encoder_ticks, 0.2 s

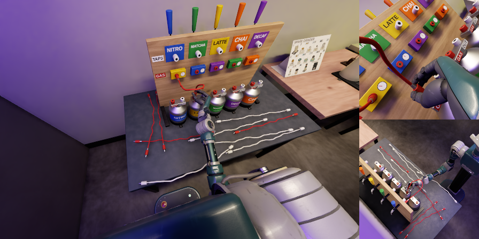R joints -3 1 10 102 -54 -9 142, 593 -260 226, 94 34 1, 34 -94 9, 11, tips 15 30 125, 24 55 126, 6 58 126, -10 42 57, -22 41 52. Torso joints 731. Base. Head -16 56. Camera 120 -23 720, 54 -15 -83, -28 -96 0
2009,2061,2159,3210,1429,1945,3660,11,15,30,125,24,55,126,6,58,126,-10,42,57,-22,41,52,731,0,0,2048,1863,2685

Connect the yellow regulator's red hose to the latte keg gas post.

2005,2164,2073,3237,1514,1813,3658,0,17,48,119,22,47,122,6,48,121,-10,43,58,-21,41,52,731,0,0,2048,1864,2685
